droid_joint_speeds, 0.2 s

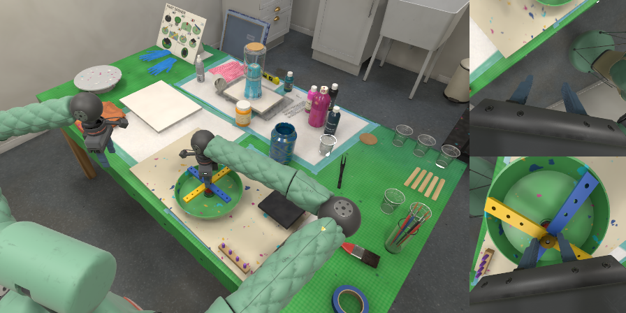R joints 97 30 -90 112 96 -92 -33, 672 4 128, 1 -1 -100, 91 41 0, 37. L joints 115 65 -81 132 119 -105 4, 497 280 317, 0 -1 -100, -92 -39 0, 57. Torso joints 474. Base. Camera 8 -401 1061, 64 28 -72, 40 -92 0

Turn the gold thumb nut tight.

[-0.05, 0.01, 0.07, 0.00, -0.02, -0.04, -1.96, 0.66, 0.00, 0.00, 0.00, 0.00, 0.00, 0.00, 0.00, 0.48, -0.003, 0.000, 0.000, 0.00]
